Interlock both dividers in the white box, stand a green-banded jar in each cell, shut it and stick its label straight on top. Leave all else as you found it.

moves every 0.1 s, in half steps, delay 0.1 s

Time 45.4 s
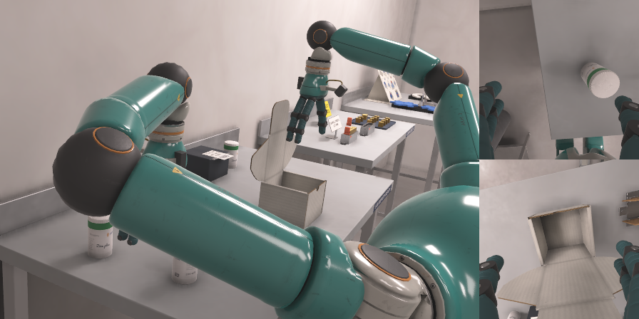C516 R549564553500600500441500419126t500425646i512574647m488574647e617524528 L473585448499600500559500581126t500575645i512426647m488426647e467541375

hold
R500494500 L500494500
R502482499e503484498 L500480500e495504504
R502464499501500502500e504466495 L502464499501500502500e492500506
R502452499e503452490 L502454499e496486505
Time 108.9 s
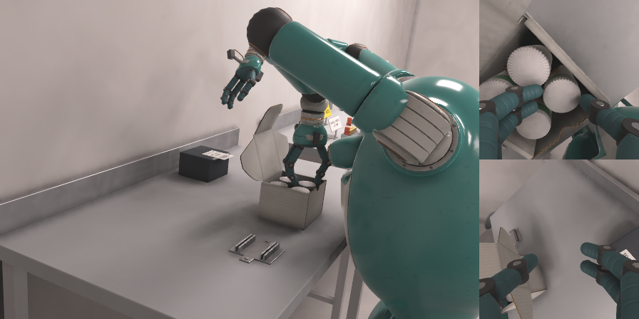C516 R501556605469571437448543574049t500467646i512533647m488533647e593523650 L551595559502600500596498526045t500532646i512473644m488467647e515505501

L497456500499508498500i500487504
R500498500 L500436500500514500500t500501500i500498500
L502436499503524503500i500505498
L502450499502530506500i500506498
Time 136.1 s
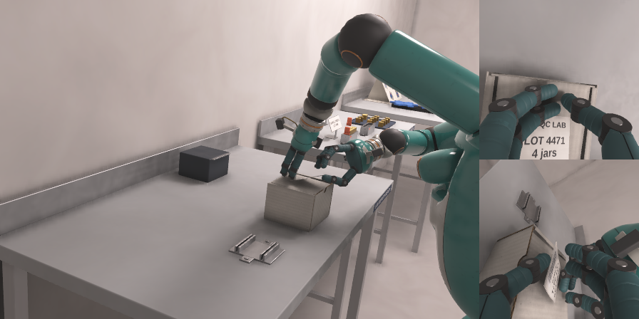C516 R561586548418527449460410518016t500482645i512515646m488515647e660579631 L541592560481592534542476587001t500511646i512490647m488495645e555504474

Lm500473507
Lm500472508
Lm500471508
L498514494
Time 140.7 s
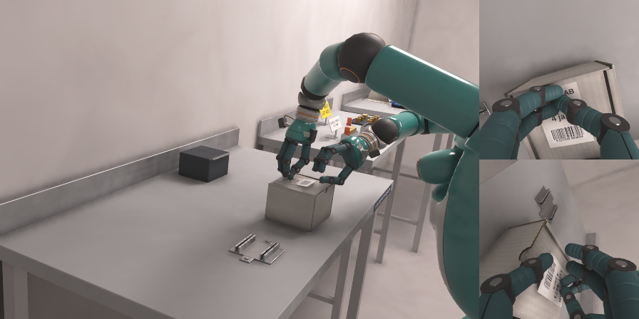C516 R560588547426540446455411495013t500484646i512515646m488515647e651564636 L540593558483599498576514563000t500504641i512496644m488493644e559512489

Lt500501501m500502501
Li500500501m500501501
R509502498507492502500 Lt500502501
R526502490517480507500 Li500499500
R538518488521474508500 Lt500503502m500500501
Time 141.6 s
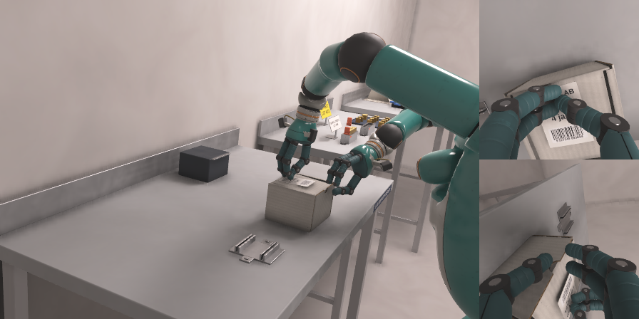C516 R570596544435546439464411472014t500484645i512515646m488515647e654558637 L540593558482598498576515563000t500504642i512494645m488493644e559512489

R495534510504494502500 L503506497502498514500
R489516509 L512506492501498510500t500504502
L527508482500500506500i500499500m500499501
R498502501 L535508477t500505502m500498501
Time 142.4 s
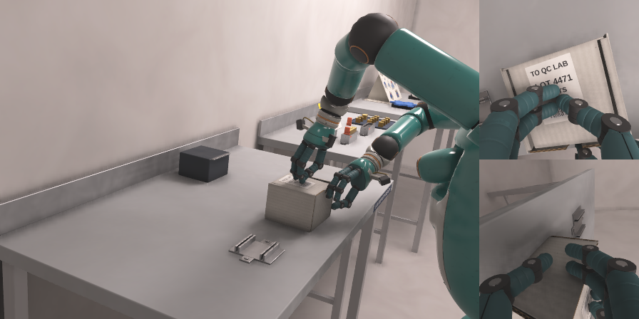C516 R570604545437547438467411467014t500484645i512515646m488515647e654559637 L549593553471596500574522563000t500506643i512492646m488492646e563502487

L480478523
L452476548t500504502i500498500m500498501
L443492556
L456514541
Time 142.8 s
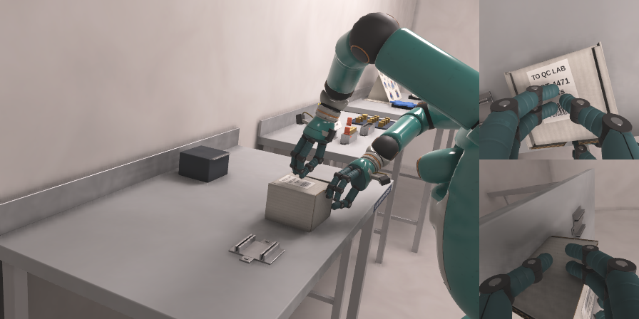C516 R570604545437547438467412467014t500484645i512515646m488515647e654559637 L546589557472596499574522563001t500509645i512491646m488491646e563504489

L480524520
L513522494
L544516472e502474487
L562514461e507462483
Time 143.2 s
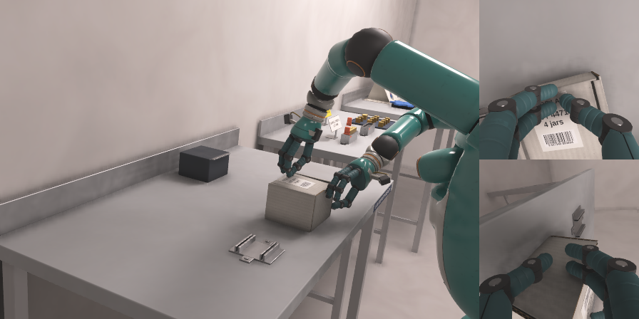C516 R570604545437547438467412467014t500484645i512515646m488515647e654559637 L542592562472596500574522564001t500508644i512490646m488490647e563509493

L568512459t500505503
L533500468t500506503
L473480484t500507503
L429478498t500506502
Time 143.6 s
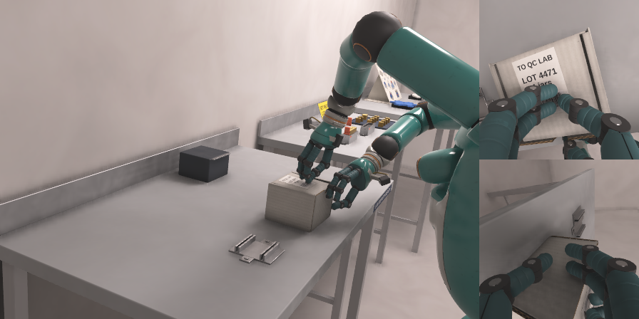C516 R570604545437547438467411467014t500484645i512515646m488515647e654559637 L552592555472596500574522563002t500509645i512490646m488490647e564502489

L413492507t500501500
L436512506t500498499
L473524503
L513522491
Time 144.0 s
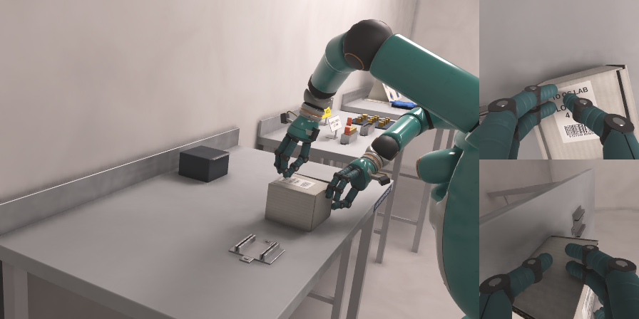C516 R570604545437547438467412467014t500484645i512515646m488515646e654559637 L537590555472596499574522563006t500513646i512490646m488490647e560507487

L544516474
L563514460t500503502e510464484
L569512458t500505503
R512498505 L553498467t500506503m500501500
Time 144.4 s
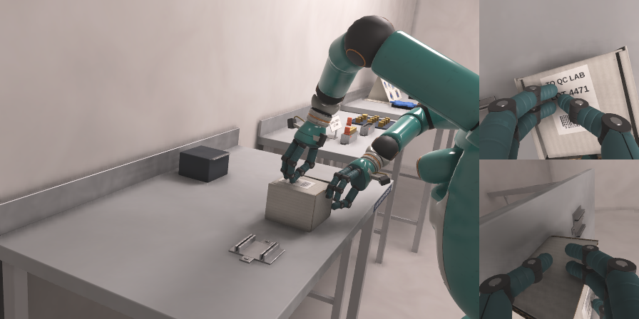C516 R570604545437547438467412467014t500484645i512515646m488515646e654559637 L544592551472596500574522563000t500507643i512490646m488490647e561503485

R532492512t500499500i500501500m500501500 L524474482t500508503i500499500m500499500
R543484534t500490500i500510500m500510500 L491456478t500517502i500491500m500491500
R546480558t500482500i500518500m500518500 L469452458t500519500i500482500m500482500
R541482565 L459460448t500516499i500482500m500482500
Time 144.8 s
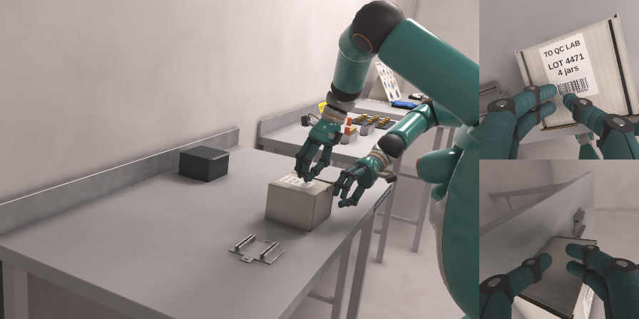C516 R576602549437547438467412467019t500481646i512517646m488517647e661554639 L549588546472596500574522563011t500516646i512488646m488488647e562497480

R533484559 L461472449i500487500
R526484551 L463480455
R522482550 L467482460e493490456
R520478547 L468482461e498486459
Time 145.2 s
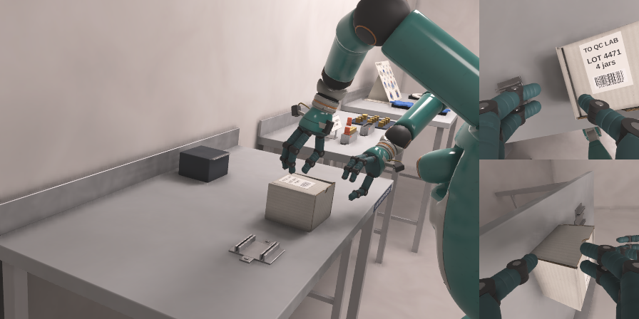C516 R584598562437547438467412467049t500466645i512533646m488533647e671534639 L541580535472596500574522563044t500531645i512470646m488471647e559493467

R517474544 L470482463
R516474542 L471480464
R513476542 L471484464
R510476539 L471484467
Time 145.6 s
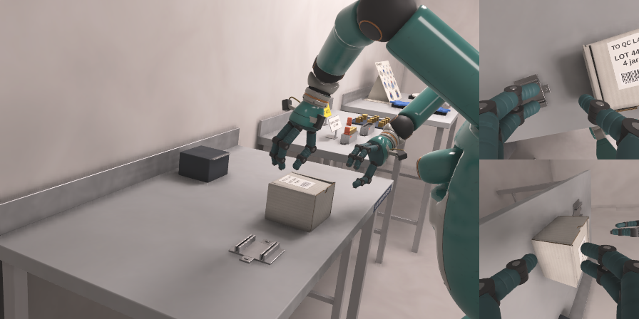C516 R588592572437546438467411467050t500466645i512533646m488533647e679522635 L534576527472596500574522563045t500532645i512469646m488470647e558491459

R507486526 L480490477
R502496509
hold
hold
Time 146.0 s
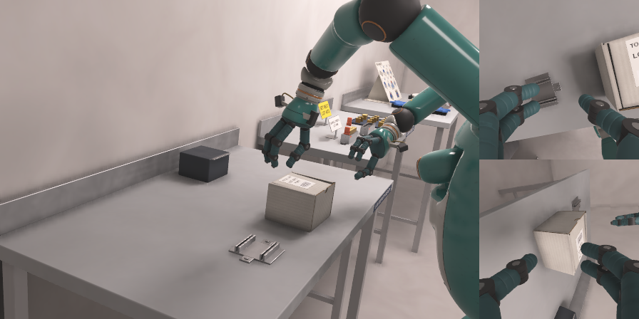C516 R589589577437547438467411467050t500466645i512533646m488533647e685520633 L530574522472596499574522563045t500532645i512469646m488470647e558491453

R500500500
hold
hold
L500498500
hold
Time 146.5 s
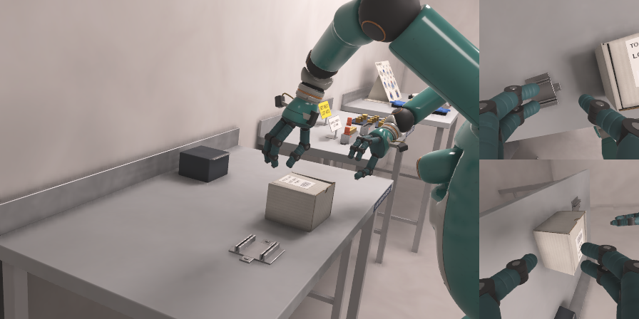C516 R589589577437547438467411467050t500466645i512533646m488533647e685520633 L530574522472596499574522563045t500532645i512469646m488470647e558491453

hold
hold
hold
hold
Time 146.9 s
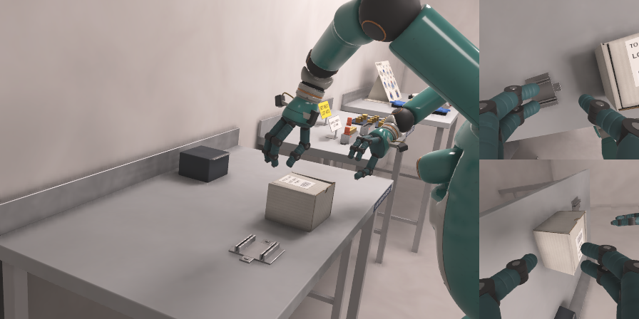C516 R589589578437547438467411467050t500466645i512533646m488533647e685520633 L530574522472596499574522563045t500532645i512469646m488470647e558491453

hold
hold
hold
hold
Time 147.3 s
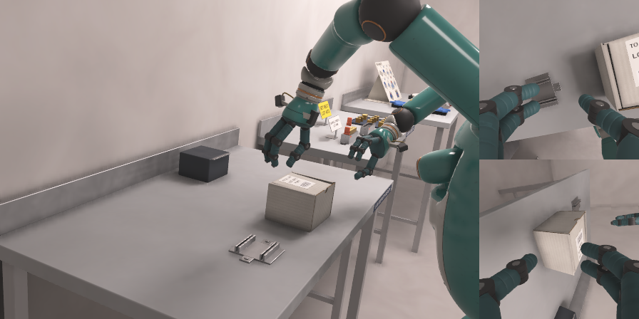C516 R589589577437547438467411467050t500466645i512533646m488533647e685520633 L530574522472596499574522563045t500532645i512469646m488470647e558491453

done
